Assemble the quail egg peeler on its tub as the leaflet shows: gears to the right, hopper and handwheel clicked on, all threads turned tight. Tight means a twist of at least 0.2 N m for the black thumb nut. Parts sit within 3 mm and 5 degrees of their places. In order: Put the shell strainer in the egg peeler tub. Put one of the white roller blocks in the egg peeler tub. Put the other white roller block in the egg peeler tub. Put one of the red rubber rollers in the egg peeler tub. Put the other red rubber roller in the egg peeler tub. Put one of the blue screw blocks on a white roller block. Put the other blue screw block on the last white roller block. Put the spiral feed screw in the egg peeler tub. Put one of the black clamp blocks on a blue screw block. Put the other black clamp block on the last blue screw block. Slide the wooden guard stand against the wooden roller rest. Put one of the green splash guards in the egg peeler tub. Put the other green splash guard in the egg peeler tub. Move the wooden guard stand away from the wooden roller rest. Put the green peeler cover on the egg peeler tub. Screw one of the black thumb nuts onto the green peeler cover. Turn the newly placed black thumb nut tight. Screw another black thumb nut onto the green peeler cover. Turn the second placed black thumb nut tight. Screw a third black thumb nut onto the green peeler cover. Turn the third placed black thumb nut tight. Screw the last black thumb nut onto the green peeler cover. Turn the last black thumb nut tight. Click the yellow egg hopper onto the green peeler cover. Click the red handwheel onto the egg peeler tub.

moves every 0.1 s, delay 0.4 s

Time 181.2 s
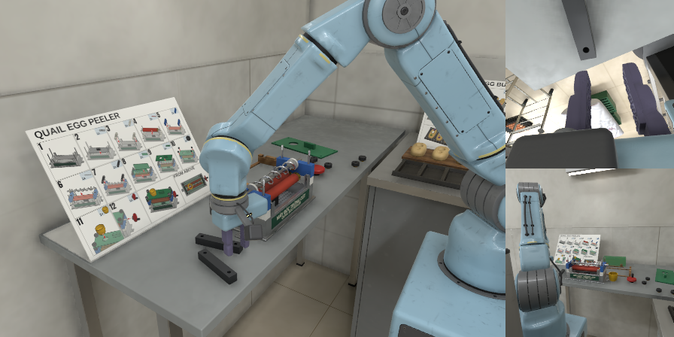C523 R492601390500600500575500566029e553495391

R490520501
R494518500
R498515500
R500512500
R501507501
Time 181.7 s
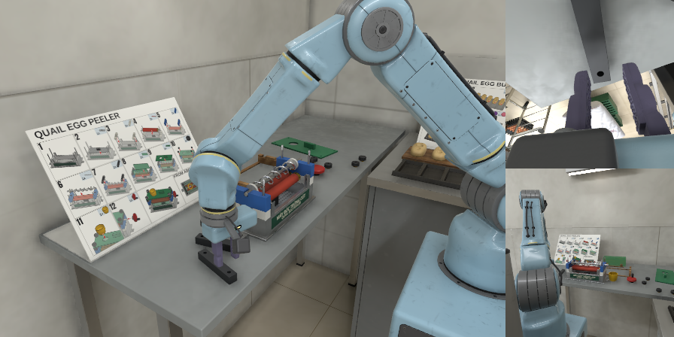C523 R486609391500600500575500566029e546500391

R502502502
hold
hold
R500500500500500500471
R500500500
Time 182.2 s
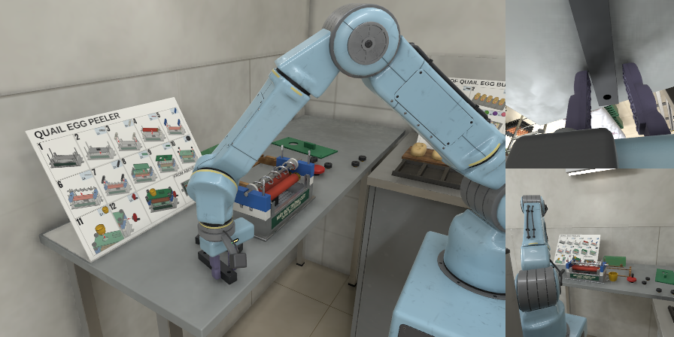C523 R486616392500600500575500566029e542505391

hold
hold
hold
hold
hold
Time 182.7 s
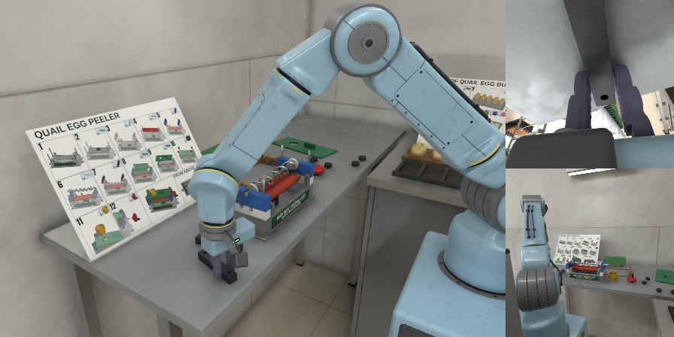C523 R486616392500600500575500566020e542505392

hold
R500490500
R500478501
R502468504500499500500
R504463508500497500500
R506456513500495500500
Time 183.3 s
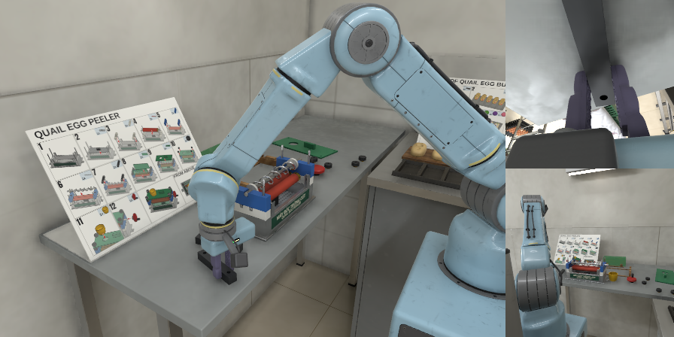C523 R486615392500600500575500566019e542505392

R509451518500494500500
R512452525500493499500
R515457532500492499500
R517468540500492500500
R520479546500492500500
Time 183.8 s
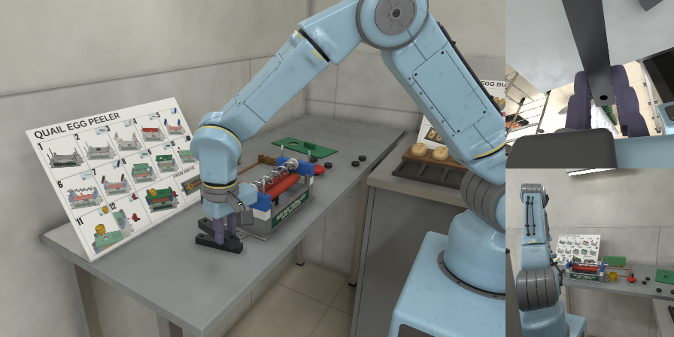C523 R488595396499600500572500570019e552495394

R521490547500493499500
R520497543500494499500
R516500534500495500500
R510500522
R505500510501499500500
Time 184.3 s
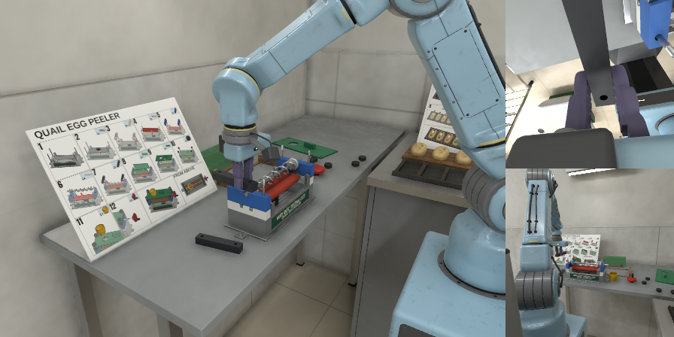C523 R497577417500600500561500580019e566485404

R501500503
hold
hold
R500504500
R500508500
